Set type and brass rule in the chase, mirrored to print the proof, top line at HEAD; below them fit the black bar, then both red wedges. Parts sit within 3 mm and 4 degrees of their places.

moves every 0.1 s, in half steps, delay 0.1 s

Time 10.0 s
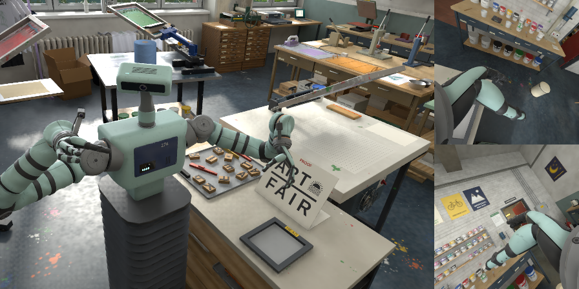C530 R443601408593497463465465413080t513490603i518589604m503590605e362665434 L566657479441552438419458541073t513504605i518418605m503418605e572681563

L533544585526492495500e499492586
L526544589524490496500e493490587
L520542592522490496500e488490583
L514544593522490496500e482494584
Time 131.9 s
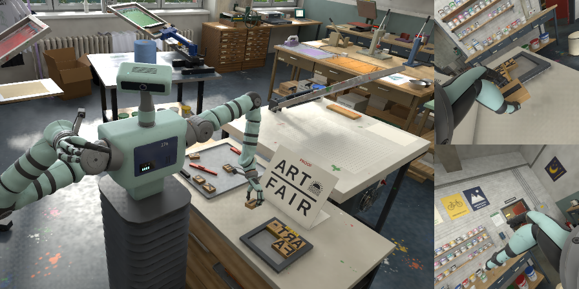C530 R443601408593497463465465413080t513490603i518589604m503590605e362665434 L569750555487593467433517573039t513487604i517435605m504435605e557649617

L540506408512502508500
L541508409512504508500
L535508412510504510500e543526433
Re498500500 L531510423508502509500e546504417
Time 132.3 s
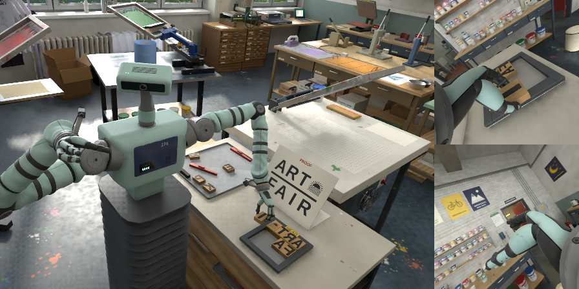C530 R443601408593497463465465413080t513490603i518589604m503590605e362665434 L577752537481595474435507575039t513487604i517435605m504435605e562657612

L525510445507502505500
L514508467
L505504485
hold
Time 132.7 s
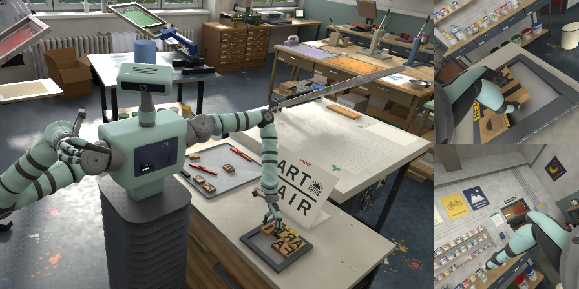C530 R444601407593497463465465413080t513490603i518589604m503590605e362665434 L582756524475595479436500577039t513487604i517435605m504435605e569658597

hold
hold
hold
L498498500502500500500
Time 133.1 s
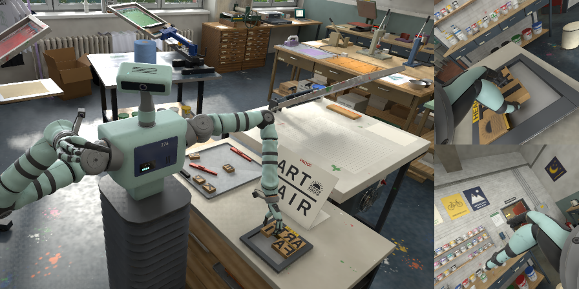C530 R443601408593497463465465413080t513490603i518589604m503590605e362665434 L582756523476595479436500576039t513487604i517435605m504435605e569659597

L498502502
L497508507502500502500
L497516509
L497524505e505516491
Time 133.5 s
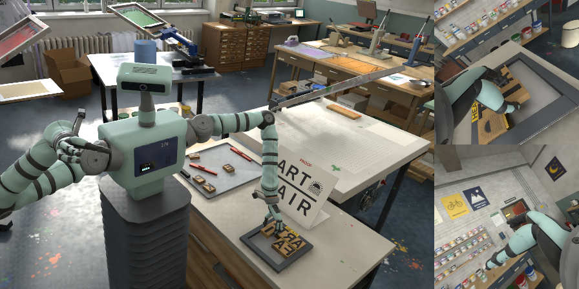C530 R443601407593497463465465413080t513490603i518589604m503590605e362665434 L582757524475595481436499577039t513487604i517435605m504435605e570659596

L498524502e504518489
L500520502e503516493
L500514502
L501508504
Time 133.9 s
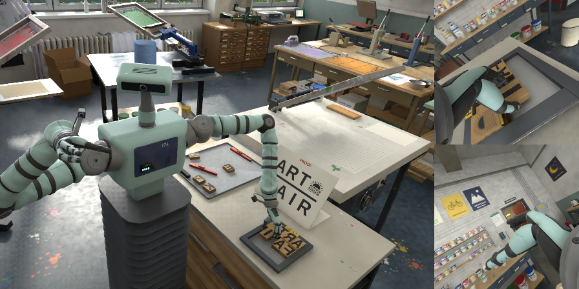C530 R443601408593497463465465413080t513490603i518589604m503590605e362665434 L582763524475595481436498577039t513487604i517435605m504435605e570663594

L501500504t500491499i500505499m500504499
Lt499500500i500501500m500501500
Lt500501500i500499500m500499500
Lt500501500i500498500m500498500
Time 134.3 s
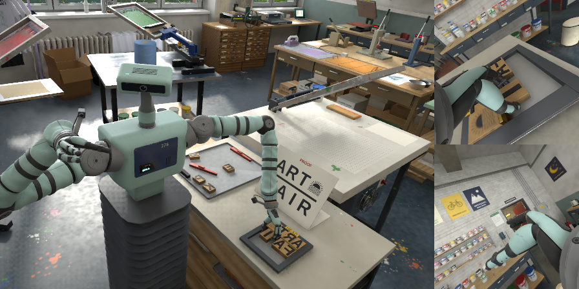C530 R443601408593497463465465413080t513490603i518589604m503590605e362665434 L582764525475595481436499577041t513488605i518435605m504435605e570664594

Lt500501500i500497500m500497500
Lt500502500i500497500m500497500
Lt500505500i500496500m500496500
Lt500504500
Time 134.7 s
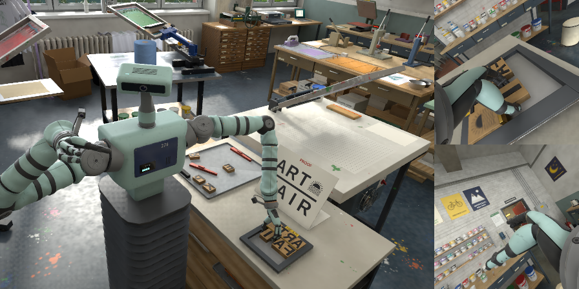C530 R443601408593497463465465413080t513490603i518589604m503590605e362665434 L582764524475595481436498577045t513489605i518432605m504432605e570664594

Lt500502500
hold
hold
Le501494496
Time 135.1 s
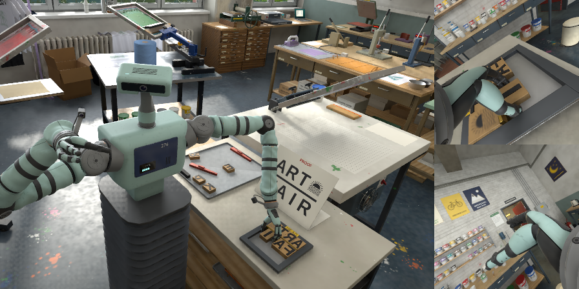C530 R443601408593497463465465413080t513490603i518589604m503590605e362665434 L582764525475595481436499577051t512493605i518429605m504430605e570664594

Lm499498500
hold
L498496502493500495500
L497494505483498485500
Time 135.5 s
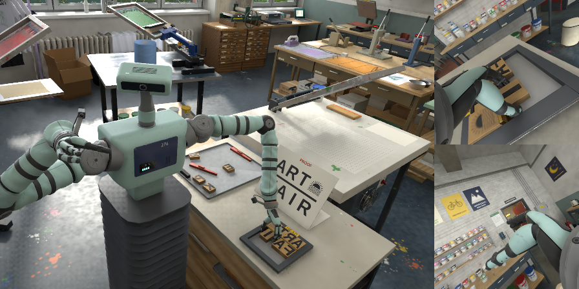C530 R443601407593497463465465413080t513490603i518589604m503590605e362665434 L582764524476595479436501576051t512493605i518429605m503429605e570665595

L495490505476498480500
L495490505474498478500m501500500
L495490507474500478500
L493492505474500478500
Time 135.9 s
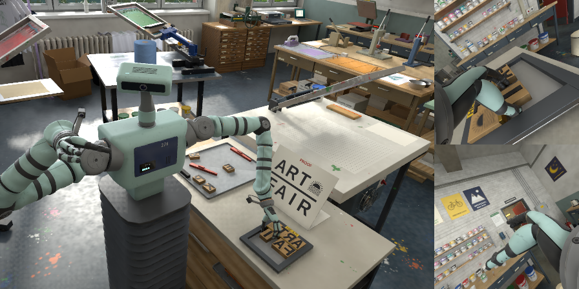C530 R443601408593497463465465413080t513490603i518589604m503590605e362665434 L582763525490593464436522574052t512493605i518429605m503428605e567669602

L498494498479500483500
L505496491
L510496486
L515496483
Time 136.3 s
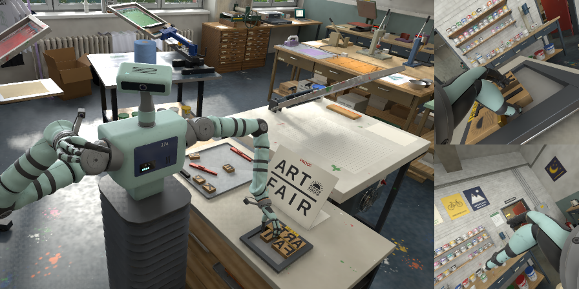C530 R443601408593497463465465413080t513490603i518589604m503590605e362665434 L583762524498588453439536571052t512493605i518429605m504428605e566674604

L515498483
L512498486
L510496490
L505496495
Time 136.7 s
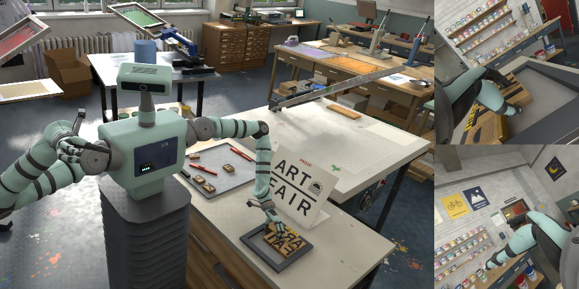C530 R443601408593497463465465413080t513490603i518589604m503590605e362665434 L586762520498588453439536571052t513493605i518429605m504428605e566675602

L502498498
hold
hold
Lt500499500
hold
L498496502
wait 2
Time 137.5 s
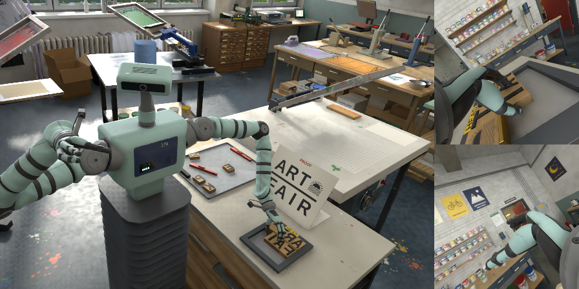C530 R443601408593497463465465413080t513490603i518589604m503590605e362665434 L587762519498588453439536571052t513493605i518429605m504428605e567675602

L497490505t500498500
L493482507
L495472505t500499500
L497464505t500503500i500497500m500498500
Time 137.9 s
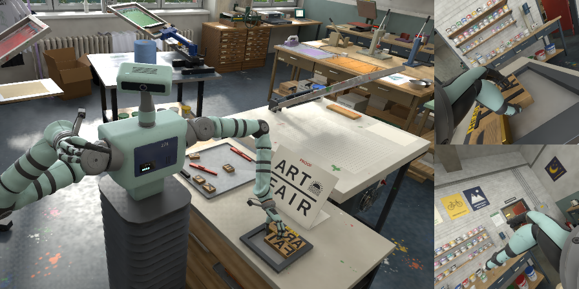C530 R443601408593497463465465413080t513490603i518589604m503590605e362665434 L586759520499588453439536571051t513492605i518429605m504428605e567674602

L490468514500498500500t500509500i500491500m500492500
L481476528500494500500t500510500i500490500m500491500
L468480548502490502500t500508500i500493500
L457482569503486504500
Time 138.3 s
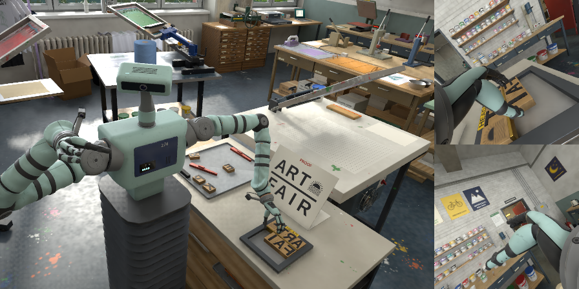C530 R443601407593497463465465413080t513490603i518589604m503590605e362665434 L583754525500589454437536569067t513500605i518420605m504421605e566668606

L450482582503482504500
L444484587503482506500
L444486587503482506500
L446488587503482506500
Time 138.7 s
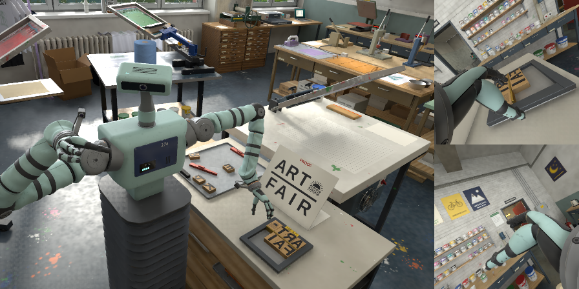C530 R443601408593497463465465413080t513490603i518589604m503590605e362665434 L572750543503590456427532560071t513503605i518419605m504419605e561658613

L446490587503482506500
L445492589503482506500
L447492589503482506500
L446494587503482506500
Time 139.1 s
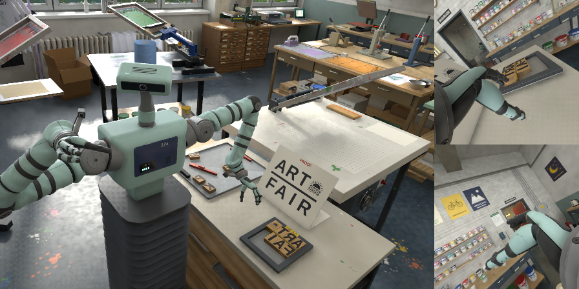C530 R443601408593497463465465413080t513490603i518589604m503590605e362665434 L559748565506591460417527548071t513503605i518419605m504419605e555649619

L446494587503482506500
L446494587503482506500
L446496587503482506500
L447498589501482506500
